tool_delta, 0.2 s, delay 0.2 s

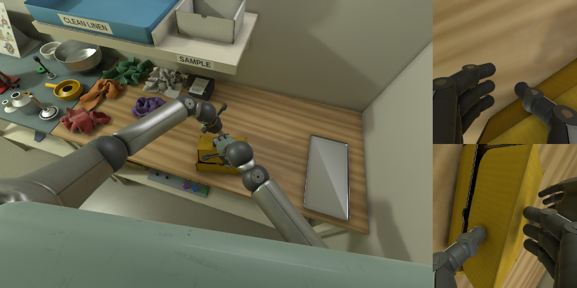R 25 688 382, -17 84 51, -27 -54 79, 46, tips 0 -33 145, 23 30 146, 0 30 147, -23 31 146. L -2 759 533, 16 93 34, 71 14 -69, 23, tips 0 21 145, 23 -20 146, 0 -20 147, -23 -20 147. Base. Head 8 59. Camera 838, 0 86 51, 100 0 0

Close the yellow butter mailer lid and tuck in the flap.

R501485521511499503499t500502500i500500500m500500500r500501501 L500500501500500500501t500500500i500500499m500500500r500500500 B500500500
